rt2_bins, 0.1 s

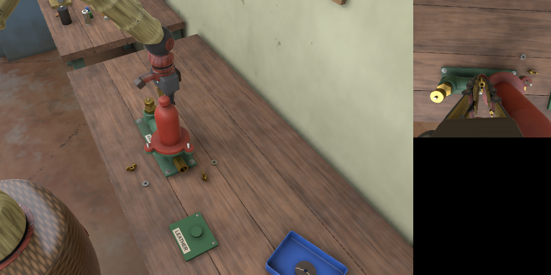R 631 80 127, 1 -1 -100, -26 -97 0, 14. Camera 100 -603 902, 49 49 -72, 67 -74 -3

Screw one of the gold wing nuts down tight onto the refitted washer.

0 128 128 128 128 128 128 241
